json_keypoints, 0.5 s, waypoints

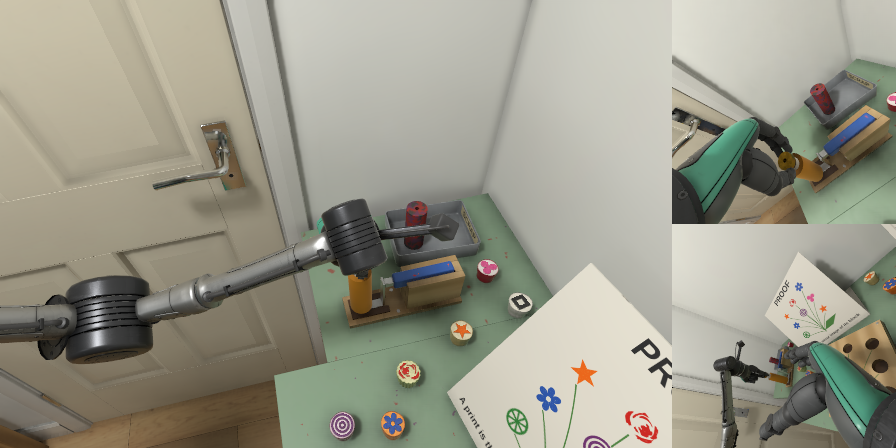R 440 -46 241, -13 99 10, 95 15 -26, 96, tips 15 -12 123, 21 106 124, 4 106 125, -13 107 122, -28 104 102. L 545 365 151, 0 0 -100, -10 -100 0, 20, tips 14 -29 124, 24 -64 125, 6 -65 125, -10 -43 56, -22 -41 51. Base. Camera 473 -11 691, 7 65 -76, 98 -19 -7
{"right": {"points": [454.9, -164.5, 229.7, 384.5, -54.6, 256.5, 495.1, -37.5, 226.2], "thumb": [14.9, -12.0, 123.1], "index": [21.1, 105.6, 124.2], "middle": [3.9, 106.3, 125.3], "ring": [-12.6, 106.7, 121.6], "little": [-28.1, 104.4, 102.2]}, "left": {"points": [545.0, 364.3, 271.2, 542.9, 344.6, 151.1, 546.7, 384.9, 151.3], "thumb": [14.1, -29.1, 123.9], "index": [24.0, -63.8, 124.9], "middle": [6.0, -65.3, 124.8], "ring": [-10.5, -42.6, 56.1], "little": [-22.0, -41.5, 51.2]}, "base": [0.0, 0.0, 0.000]}

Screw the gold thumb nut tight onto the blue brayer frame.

{"right": {"points": [455.1, -164.3, 229.7, 384.7, -54.4, 256.5, 495.3, -37.3, 226.2]}, "left": {"points": [544.6, 363.1, 268.7, 534.3, 356.5, 148.6, 554.3, 372.7, 148.8], "thumb": [15.8, -38.3, 121.0], "index": [23.1, -58.7, 123.5], "middle": [5.6, -61.6, 123.7], "ring": [-10.7, -42.9, 55.8], "little": [-21.3, -40.6, 51.9]}, "base": [-0.1, -0.2, 0.000]}
